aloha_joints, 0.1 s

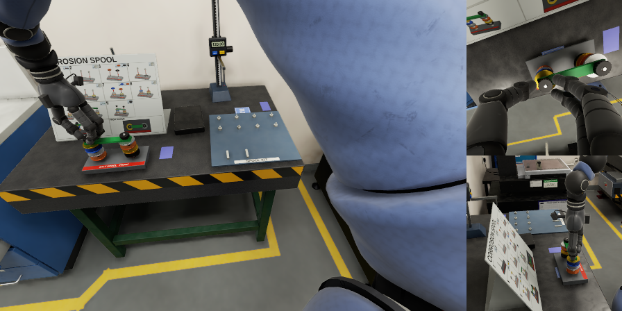R joints 136 -13 -142 86 -27 48 -39, 782 198 126, -1 0 -100, -58 -81 1, 28, tips 0 -26 176, 15 25 178, -15 25 178. Torso joints 510. Base. Camera 132 -32 530, 67 -27 -69, -38 -93 0
[2.372, -0.224, -2.482, 1.506, -0.467, 0.837, -0.673, 0.19, 0.000, -0.026, 0.176, 0.015, 0.025, 0.178, -0.015, 0.025, 0.178, 0.510, 0.000, 0.000, 0.000]

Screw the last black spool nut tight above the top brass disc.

[2.408, -0.256, -2.548, 1.524, -0.329, 0.843, -1.033, 0.18, 0.000, -0.025, 0.177, 0.015, 0.024, 0.178, -0.015, 0.025, 0.178, 0.510, 0.000, 0.000, 0.000]
